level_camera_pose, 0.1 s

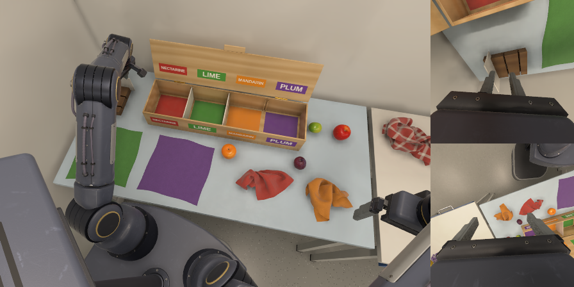R 342 531 69, 0 100 0, -90 0 44, 110. L -380 841 690, -30 94 16, -50 -1 -87, 32. Base. Camera 1003, 0 90 43, 100 0 0
R586633267500600500410500544110 L405710422470594516450499413032 B500500500

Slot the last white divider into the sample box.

R585633267 L399712427469594514459500409032
